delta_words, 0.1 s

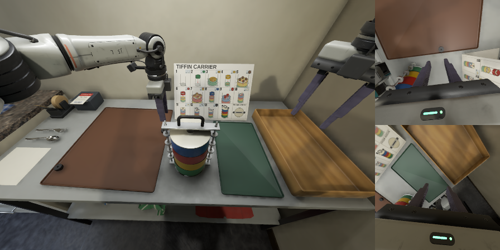R 339 227 261, 0 100 0, 60 0 -80, 60. L -102 353 418, 0 100 0, 5 0 100, 44. Base. Head 0 45. Camera 501, 0 71 71, 100 0 0

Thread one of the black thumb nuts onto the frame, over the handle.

R right 0 L left 12 down 49 away 13 tipaway 0 B500500500
